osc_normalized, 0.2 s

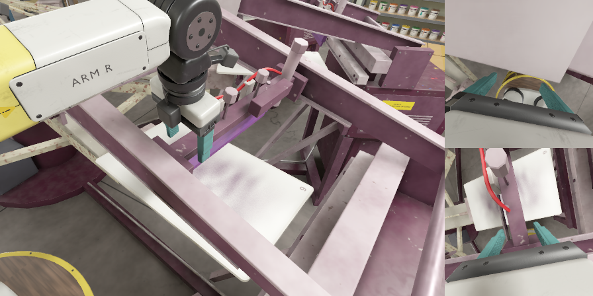R 519 -239 1305, 22 20 -95, -9 -97 -22, 74. L 377 155 1323, 0 0 -100, 0 -100 0, 110. Camera 207 -515 1642, 65 41 -65, 55 -83 3

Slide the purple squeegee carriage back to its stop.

[0.016, 0.018, -0.059, -0.001, -0.004, 0.000, -0.01, 0.000, 0.000, 0.000, 0.000, 0.000, 0.000, -1.00]
